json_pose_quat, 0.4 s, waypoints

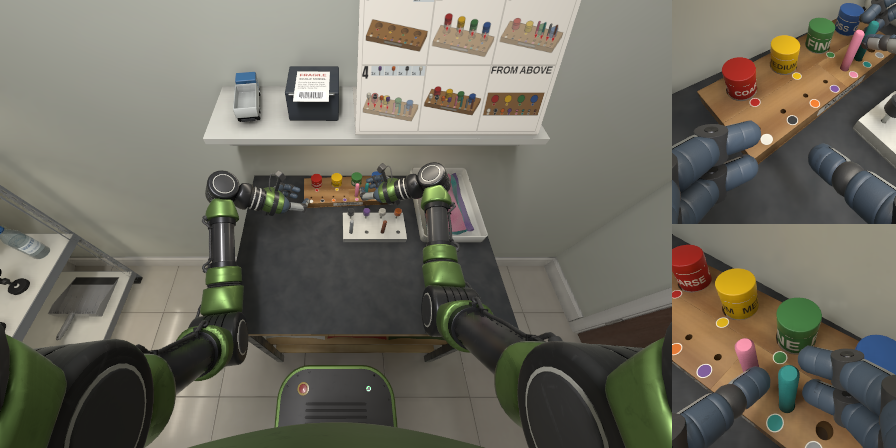R 701 -103 78, 64 47 -61, 65 -76 9, 18, tips 0 -17 145, 12 17 146, -12 18 147. L 629 109 116, 59 -53 -62, -67 -74 0, 29, tips 0 24 145, 12 -22 147, -12 -23 147. Base. Head 0 57. Camera 104 0 787, 54 0 -84, 0 -100 0
{"right": {"position": [0.701, -0.103, 0.078], "rotation": [0.117, -0.834, -0.327, -0.429], "gripper": 0.018, "thumb": [0.000, -0.017, 0.145], "index": [0.012, 0.017, 0.146], "middle": [-0.012, 0.018, 0.147]}, "left": {"position": [0.629, 0.109, 0.116], "rotation": [0.157, 0.839, -0.322, 0.409], "gripper": 0.029, "thumb": [0.000, 0.024, 0.145], "index": [0.012, -0.022, 0.147], "middle": [-0.012, -0.023, 0.147]}, "base": [0.000, 0.000, 0.000], "head": [-0.001, 1.000]}

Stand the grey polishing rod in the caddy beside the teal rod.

{"right": {"position": [0.699, -0.106, 0.083], "gripper": 0.022, "thumb": [0.000, -0.020, 0.145], "index": [0.012, 0.019, 0.146], "middle": [-0.012, 0.019, 0.147]}, "left": {"position": [0.628, 0.109, 0.116], "gripper": 0.030, "index": [0.012, -0.023, 0.147]}}
